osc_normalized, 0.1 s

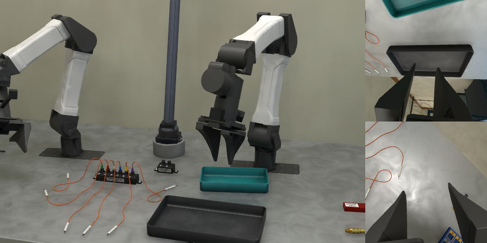R 318 -350 121, 56 33 -76, 75 -60 29, 75. L 297 206 122, 37 -14 -92, 35 94 0, 37. Camera 1411 332 606, -93 -19 -33, -20 98 -1

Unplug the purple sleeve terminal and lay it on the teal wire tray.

[0.000, 0.000, 0.000, 0.000, 0.000, 0.000, -1.00, -0.059, -0.125, 0.007, 0.011, 0.003, 0.036, 0.20]
